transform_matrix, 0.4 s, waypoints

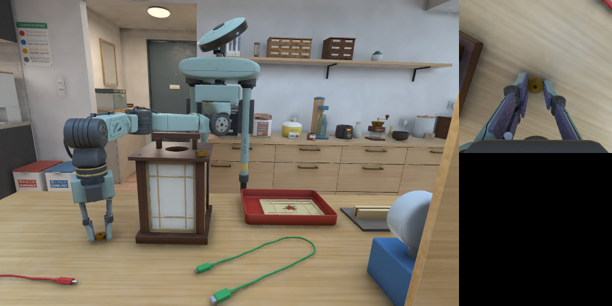R 841 -186 823, -1 1 -100, 59 -81 -1, 24. Base. Camera 1322 183 1159, -97 -10 -24, -11 99 3
matrix: 0.807 0.591 -0.006 0.841 0.591 -0.807 0.005 -0.186 -0.002 -0.008 -1.000 0.823; gripper: 0.024
base: 0.000 0.000 0.000

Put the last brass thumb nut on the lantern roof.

matrix: 0.452 0.892 -0.006 0.823 0.892 -0.452 0.002 -0.182 -0.001 -0.006 -1.000 0.891; gripper: 0.000
